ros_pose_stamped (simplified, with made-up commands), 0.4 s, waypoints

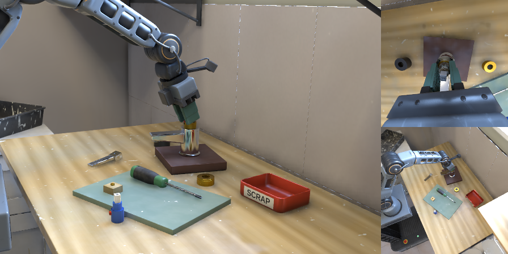R 621 90 975, 40 6 -92, 16 -99 0, 22. Camera 154 -977 1244, 39 89 -25, 92 -40 2
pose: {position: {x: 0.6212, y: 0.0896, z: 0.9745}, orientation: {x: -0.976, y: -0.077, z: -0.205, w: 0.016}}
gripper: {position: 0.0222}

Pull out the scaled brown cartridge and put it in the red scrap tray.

pose: {position: {x: 0.6216, y: 0.0895, z: 0.9772}, orientation: {x: -0.959, y: -0.075, z: -0.274, w: 0.021}}
gripper: {position: 0.0130}
